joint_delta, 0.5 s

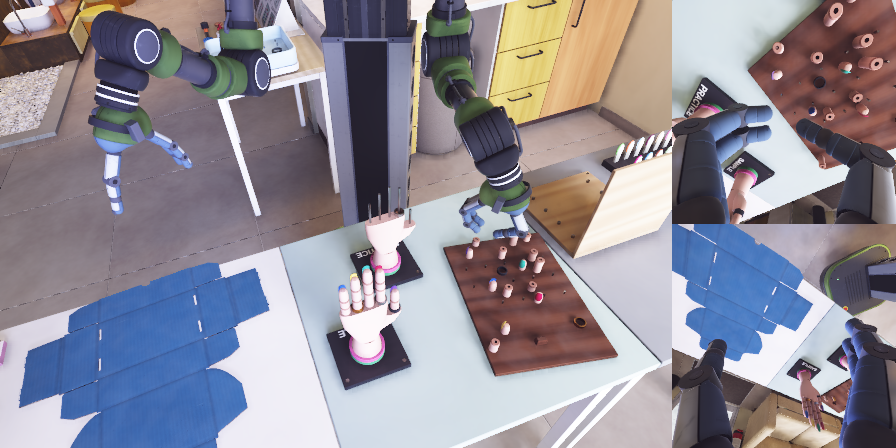R joints 3 14 115 -11 -91 -167, 565 -269 353, 0 0 -100, -94 35 0, 126, tips 0 -75 146, 12 74 147, -12 74 147. L joints 16 -11 108 -26 -78 -125, 391 340 136, -5 -13 -99, 35 93 -14, 23, tips 0 21 129, 12 -20 131, -12 -20 131. Torso joints 800. Base. Camera 1031 237 792, -67 -24 -71, -24 97 -10

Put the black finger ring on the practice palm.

R500500501500500500500 L580547319469614582499t500500500i500501500m500500500 B500500500
